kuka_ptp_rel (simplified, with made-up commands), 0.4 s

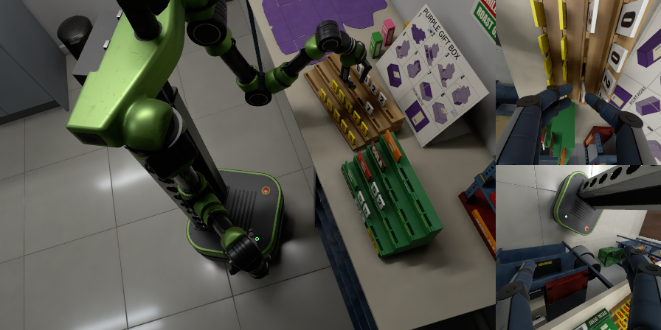R joints 42 -12 135 4 -110 -162, 279 -346 925, -17 46 -87, -52 71 48, 126, tips 0 -75 146, 12 74 147, -12 74 147. L joints 12 11 128 -2 -92 -155, 540 287 1038, 21 -21 -96, 84 53 7, 18, tips 0 18 145, 12 -17 147, -12 -17 147. Torso joints 634. Base. Camera 497 -622 2210, -22 41 -89, 97 19 -15

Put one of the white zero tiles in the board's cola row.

L: PTP_REL {A1 10.85, A2 2.73, A3 -5.57, A4 6.94, A5 2.50, A6 -6.89}
L: GRIP(17.6)
